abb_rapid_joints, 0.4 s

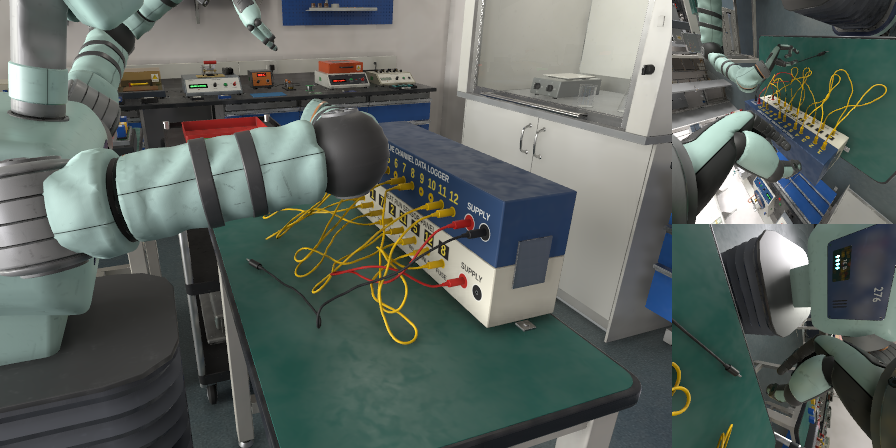R joints 106 34 -81 94 -61 79 29, 373 96 131, 1 56 -83, -99 -9 -8, 9, tips 13 24 104, 13 54 105, 6 37 62. L joints 152 103 -100 102 -89 99 73, 464 352 403, 65 28 -71, 0 93 37, 9, tips 13 -24 104, 13 -55 105, 5 -37 62. Torso joints 177. Base. Camera 218 -733 458, 31 87 -39, 94 -34 -1
T_ROB_R: MoveAbsJ [106.5,33.7,-81.4,94.3,-61.1,78.8,29.3], vmax, fine, tool0;
T_ROB_R: g_MoveTo 8.8;
T_ROB_R: Set_thumb [12.8,24.3,104.4];
T_ROB_R: Set_index [12.8,54.3,105.2];
T_ROB_R: Set_middle [5.7,37.1,61.9];
T_ROB_L: MoveAbsJ [151.7,103.2,-99.8,101.9,-89.4,98.6,73.1], vmax, fine, tool0;
T_ROB_L: g_MoveTo 8.7;
T_ROB_L: Set_thumb [12.5,-24.3,104.2];
T_ROB_L: Set_index [12.8,-54.6,105.0];
T_ROB_L: Set_middle [5.1,-36.6,62.1];
Set_torso [177.4];
Set_base [0.0,0.0,0.0];

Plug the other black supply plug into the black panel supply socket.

T_ROB_R: MoveAbsJ [103.0,22.4,-86.1,81.2,-63.9,91.0,7.4], vmax, fine, tool0;
T_ROB_R: g_MoveTo 8.7;
T_ROB_R: Set_thumb [12.9,23.8,104.4];
T_ROB_R: Set_index [12.4,54.4,105.3];
T_ROB_R: Set_middle [5.7,37.1,62.1];
T_ROB_L: MoveAbsJ [151.7,103.2,-99.7,102.0,-89.4,98.6,73.1], vmax, fine, tool0;
T_ROB_L: Set_thumb [12.5,-23.7,104.4];
T_ROB_L: Set_index [12.8,-54.3,104.8];
T_ROB_L: Set_middle [5.0,-36.8,62.2];
